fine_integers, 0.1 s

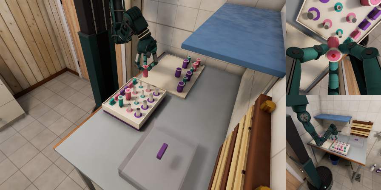R 401 -139 1028, 0 1 -100, -99 -16 0, 22, tips 0 -19 151, 17 10 151, -17 10 150. Base. Camera 776 -705 1468, -41 60 -68, 81 59 4
40116,-13863,102785,-23915,20277,59,2159,0,-1876,15050,1676,968,15072,-1660,958,15045,0,0,0

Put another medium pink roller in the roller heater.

39098,-18536,102290,-23275,21129,36,662,0,89,13951,-917,-521,13325,878,-477,13319,2,0,0
